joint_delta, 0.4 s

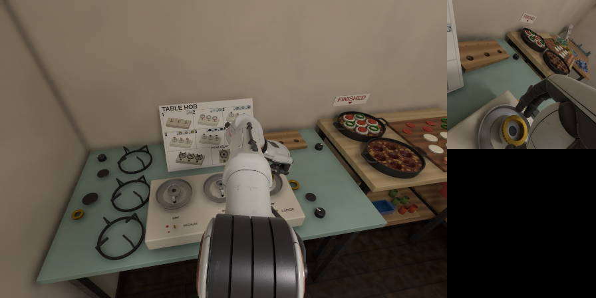R joints 16 -1 114 -57 62 62, 528 -243 133, -1 -1 -100, 27 -96 1, 67, tips 21 23 176, 34 110 178, 9 111 178, -14 57 94, -30 56 85. Torso joints 373. Base. Camera 11 35 762, 73 -15 -67, -20 -98 0

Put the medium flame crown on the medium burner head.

R544479462561478355497t500501500i500498500m500499500r500500500l500500500 B500500500
